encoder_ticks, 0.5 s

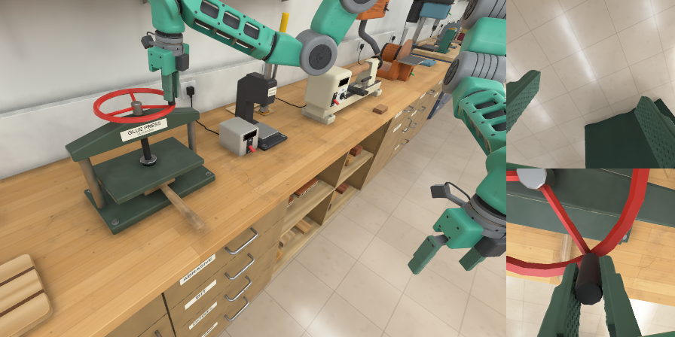R joints 85 -37 48 101 126 136 -22, 19 -589 1201, -5 -9 -99, -91 41 0, 20. L joints -29 26 -4 70 143 113 172, 475 -24 1070, 0 0 -100, 0 100 0, 104. Torso joints 634. Base. Camera 711 -456 1499, -78 13 -61, 11 99 7
3012,1623,2595,3200,3479,3594,1794,20,1720,2343,2001,2849,3676,3329,4004,104,634,0,0,2048

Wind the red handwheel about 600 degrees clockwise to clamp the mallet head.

2886,1904,2510,3010,3331,3745,2441,0,1719,2342,2001,2850,3677,3330,4005,104,634,0,0,2048
